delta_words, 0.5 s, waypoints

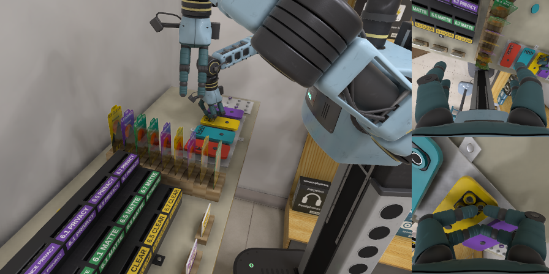R 62 536 1004, 14 99 8, -49 0 87, 6, tips 19 -11 107, 19 12 107, -19 5 107, -19 -5 107. L -13 230 606, 0 100 0, -1 0 100, 112, tips 19 66 131, 19 -66 131, -19 -66 131, -19 66 131. Base. Camera 568, 4 53 85, 100 -7 0

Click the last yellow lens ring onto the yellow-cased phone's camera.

R up 3 tipright 1 close 6t500508496i500486491m500490492r500510492 L left 2 down 1 away 1 tipaway 0 B500500500
